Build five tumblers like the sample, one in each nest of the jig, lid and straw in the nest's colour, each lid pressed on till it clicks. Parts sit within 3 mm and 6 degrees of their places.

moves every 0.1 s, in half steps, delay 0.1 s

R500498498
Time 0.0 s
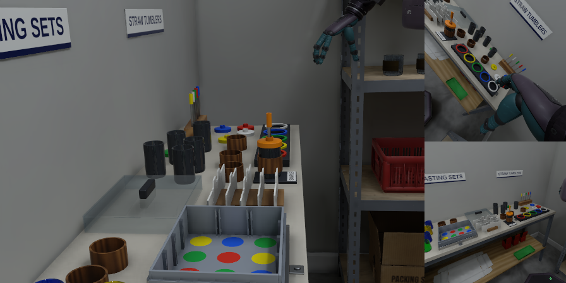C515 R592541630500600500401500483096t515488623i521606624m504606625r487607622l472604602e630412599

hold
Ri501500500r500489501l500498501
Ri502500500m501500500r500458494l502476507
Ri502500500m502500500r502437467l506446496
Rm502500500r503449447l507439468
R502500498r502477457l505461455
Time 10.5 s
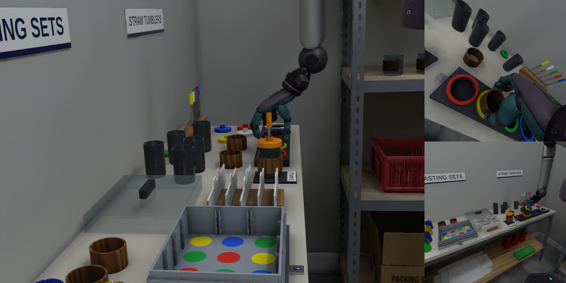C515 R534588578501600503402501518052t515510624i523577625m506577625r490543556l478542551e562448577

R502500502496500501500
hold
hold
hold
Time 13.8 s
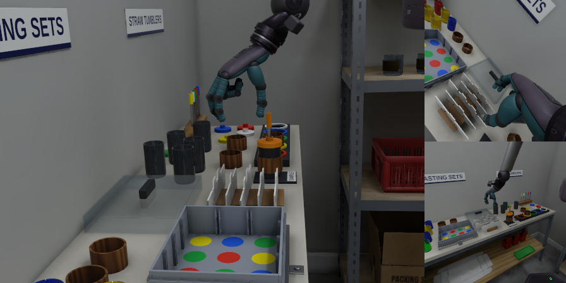C515 R508553489500600500402500480065t515506624i524587625m506587625r490540566l478539559e569421508

R490570459500494500500
R495554479
R499532492
R500514498498498502500
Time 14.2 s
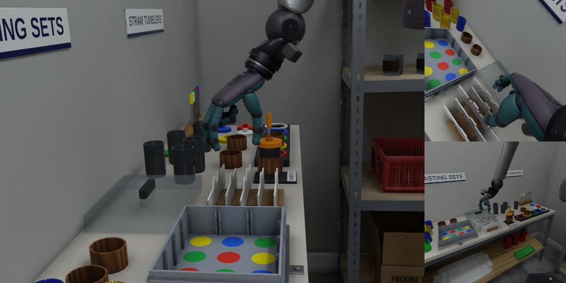C515 R505564479501600500403501477065t515506624i524587625m506587625r490540566l478539559e565432501

R502504502
hold
hold
hold
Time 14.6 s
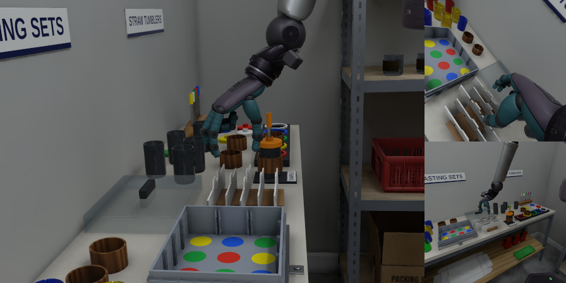C515 R505566479500600500403500476065t515506624i524587625m506587625r490540566l478539559e564434501

hold
hold
R501498504
R501498506
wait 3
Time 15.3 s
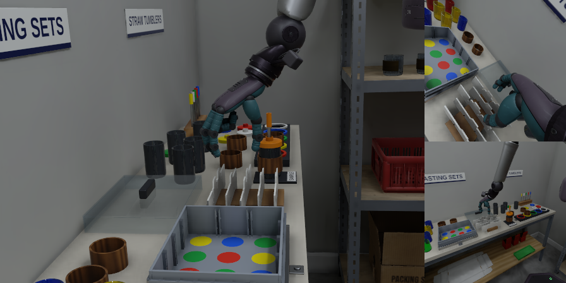C515 R505566479500600500403500476065t515506624i524587625m506587625r490540566l478539559e564434502

hold
B502506496
B505516489
B510528482
B514538475
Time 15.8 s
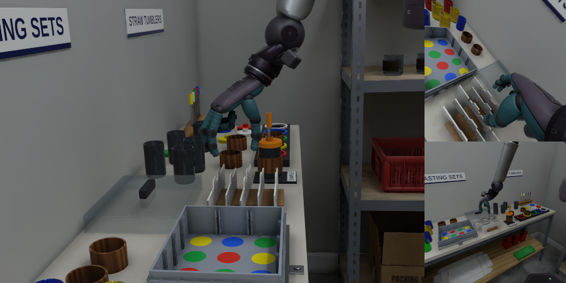C515 R504566479500600500403500477065t515506624i524587625m506587625r490540566l478539559e563434500

B517547469
B520553464
B522558460
B523561458
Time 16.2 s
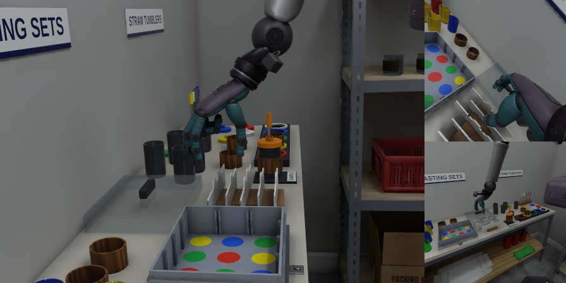C515 R496566472500600500401500486065t515506624i524587625m506587625r490540566l478539559e556434488

B523562458
B523561459
B522557461
B519552464
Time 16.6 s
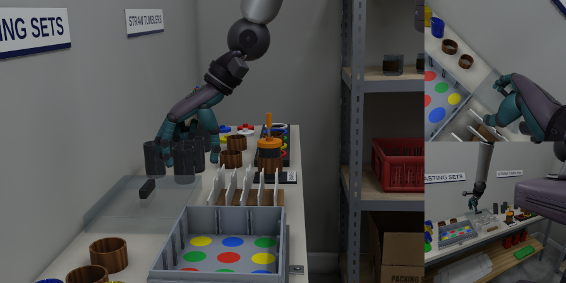C515 R483566464500600500400500498065t515506624i524587625m506587625r490540566l478539559e545434473

B516544469
R503496503500500500500 B513536476
B509525483
R504498503 B505514490
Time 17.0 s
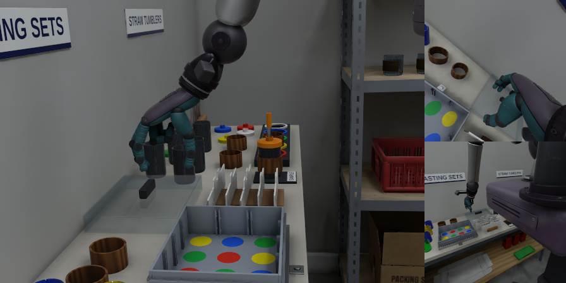C515 R472566459500600500400500507065t515506624i524587625m506587625r490540566l478539559e535433463

hold
hold
hold
hold
